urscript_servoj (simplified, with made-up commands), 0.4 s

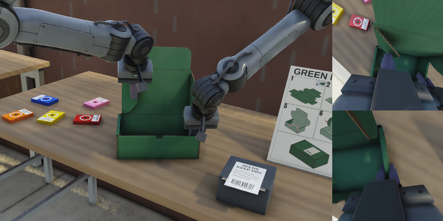R joints 39 20 -116 88 -2 -70 122, 313 -63 51, 51 -7 -86, -11 -99 1, 14. L joints 9 37 -61 109 6 -65 57, 393 118 166, 50 -5 -86, -10 -100 0, 0. Torso joints 670. Base. Camera -575 251 525, 90 -22 -39, -22 -98 5
right: servoj([0.6870, 0.3484, -2.0323, 1.5372, -0.0371, -1.2190, 2.1262])
right: rq_move(218)
left: servoj([0.1523, 0.6373, -1.0725, 1.9015, 0.0963, -1.1314, 0.9982])
left: rq_move(255)
set_torso([0.670])
set_base([0.000, 0.000, 0.0000])

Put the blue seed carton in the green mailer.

right: servoj([0.6910, 0.3493, -2.0368, 1.5437, -0.0373, -1.2197, 2.1199])
right: rq_move(169)
left: servoj([0.1119, 0.8179, -1.1947, 2.0306, 0.2585, -1.0818, 0.9916])
set_base([0.000, 0.000, -0.0003])
